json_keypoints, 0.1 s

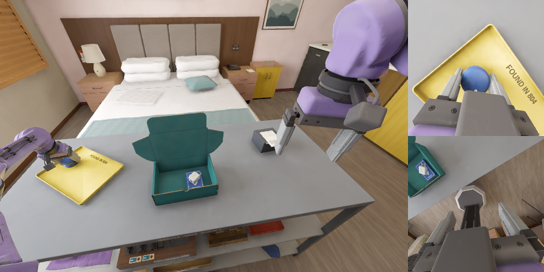R 396 -151 1195, 0 0 -100, 0 -100 0, 94. L 514 745 848, 31 15 -94, 44 -90 0, 57. Base. Camera 134 16 1421, 76 14 -64, 18 -98 0
{"right": {"points": [396.0, -150.8, 1315.0, 395.9, -93.8, 1195.0, 395.9, -207.8, 1194.9]}, "left": {"points": [476.7, 726.7, 960.3, 530.6, 709.8, 847.6, 496.9, 779.2, 847.5]}, "base": [0.0, 0.0, 0.000]}

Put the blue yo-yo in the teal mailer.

{"right": {"points": [395.8, -151.2, 1314.9, 395.7, -94.1, 1195.0, 395.7, -208.1, 1194.9]}, "left": {"points": [476.7, 726.8, 966.2, 530.0, 711.2, 853.5, 497.4, 778.2, 853.5]}, "base": [0.1, 0.0, 0.000]}
